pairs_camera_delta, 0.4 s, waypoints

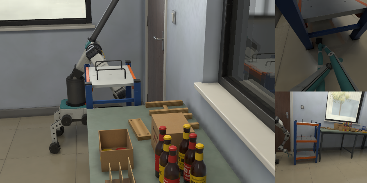R -141 503 3063, 0 81 -59, -81 34 47, 48, tips 0 79 173, -2 8 213, -1 -3 212. Base. Camera 1620, -1 -94 -34

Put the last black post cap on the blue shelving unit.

position x=+14 y=+70 z=-34 rotation rx=-5.2 ry=-19.2 rz=+11.7 grip=-2 thumb thumb_x=+0 thumb_y=+0 thumb_z=+0 index index_x=-2 index_y=-3 index_z=-1 middle middle_x=+1 middle_y=+2 middle_z=+0 | base forward=+0 left=+0 turn_left=+0.0
